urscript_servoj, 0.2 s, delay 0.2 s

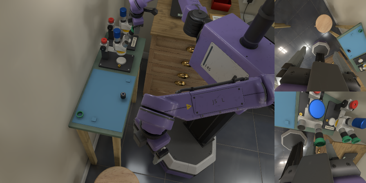R joints 92 122 101 138 -35 -144 87, 234 -490 261, -15 -22 -96, -27 -93 26, 37. L joints 144 -1 23 63 18 -100 52, 576 113 405, 0 0 -100, 0 -100 0, 94. Torso joints 788. Camera 749 259 1012, -34 -44 -83, -85 53 6
servoj([1.6036, 2.1327, 1.7608, 2.4069, -0.6158, -2.5088, 1.5240]) # right
rq_move(156) # right
servoj([2.5200, -0.0179, 0.4075, 1.1023, 0.3194, -1.7518, 0.9132]) # left
rq_move(0) # left
set_torso([0.788])

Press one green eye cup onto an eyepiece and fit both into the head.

servoj([1.6353, 2.1242, 1.6942, 2.3922, -0.6848, -2.4783, 1.4917]) # right
rq_move(183) # right
servoj([2.5209, -0.0175, 0.4075, 1.1036, 0.3192, -1.7512, 0.9131]) # left
